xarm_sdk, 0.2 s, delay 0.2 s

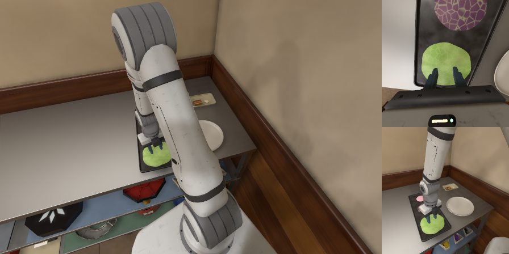R 463 -16 43, -1 0 -100, -4 -100 0, 36. Base. Camera -12 107 748, 54 -36 -76, -56 -83 0
arm.set_servo_cartesian([463.5, -16.0, 43.2, -180.0, 0.4, -2.4])
arm.set_gripper_position(282)
base.move(0.0, 0.0, 0.0)

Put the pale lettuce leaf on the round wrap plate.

arm.set_servo_cartesian([462.8, -17.4, 40.6, -180.0, 0.4, -2.4])
base.move(0.1, 0.0, 0.0)
